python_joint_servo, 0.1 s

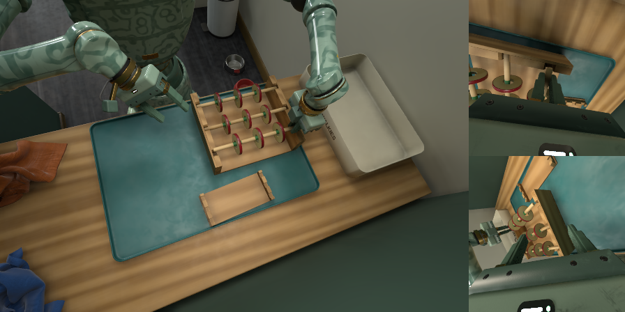R joints 101 31 -78 117 91 -77 -48, 520 10 991, 40 53 -75, -22 -74 -64, 80. L joints 112 43 -101 66 131 -106 -35, 626 354 913, 0 0 -100, 100 0 0, 10. Torso joints 222. Base. Camera 843 -2 1527, -28 22 -93, 34 93 12
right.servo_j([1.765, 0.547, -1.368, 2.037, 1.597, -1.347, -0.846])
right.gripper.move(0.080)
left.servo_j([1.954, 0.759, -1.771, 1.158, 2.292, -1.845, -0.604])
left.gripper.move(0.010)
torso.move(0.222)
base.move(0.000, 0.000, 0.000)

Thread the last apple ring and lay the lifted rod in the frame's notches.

right.servo_j([1.765, 0.541, -1.377, 2.041, 1.588, -1.358, -0.871])
left.servo_j([1.945, 0.760, -1.768, 1.160, 2.284, -1.833, -0.608])
left.gripper.move(0.000)
